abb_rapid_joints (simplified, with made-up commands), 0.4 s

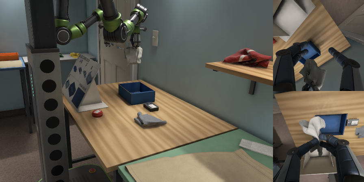R joints -38 22 92 30 -87 136, 485 160 332, 0 0 -100, -4 -100 0, 0, tips 0 -8 142, 12 9 145, -12 8 144. L joints 9 -16 138 -20 -87 -154, 376 309 337, 0 0 -100, 76 66 0, 54, tips 0 36 146, 12 -35 147, -12 -35 146. Torso joints 818. Base. Camera -278 -1198 537, 48 82 -32, 87 -50 3
T_ROB_R: MoveAbsJ [-37.5,22.4,92.3,29.7,-86.5,135.8], v10, fine, tool0;
T_ROB_R: g_MoveTo 0.0;
T_ROB_R: Set_thumb [0.0,-8.1,141.5];
T_ROB_R: Set_index [11.5,8.9,144.6];
T_ROB_R: Set_middle [-11.5,8.5,144.4];
T_ROB_L: MoveAbsJ [9.5,-15.7,138.3,-19.8,-87.0,-153.9], v10, fine, tool0;
T_ROB_L: g_MoveTo 54.4;
T_ROB_L: Set_thumb [0.0,36.3,145.7];
T_ROB_L: Set_index [11.5,-35.2,146.6];
T_ROB_L: Set_middle [-11.5,-35.2,146.4];
Set_torso [817.9];
Set_base [0.0,0.0,0.0];

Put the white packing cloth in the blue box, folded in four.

T_ROB_R: MoveAbsJ [-41.2,24.2,84.9,28.1,-79.9,136.5], v100, fine, tool0;
T_ROB_R: Set_thumb [0.0,6.8,134.0];
T_ROB_R: Set_index [11.5,-3.7,139.1];
T_ROB_R: Set_middle [-11.5,-4.5,138.4];
T_ROB_L: g_MoveTo 54.8;
T_ROB_L: Set_thumb [0.0,36.6,145.7];
T_ROB_L: Set_middle [-11.5,-35.4,146.4];
Set_base [0.1,0.1,0.0];
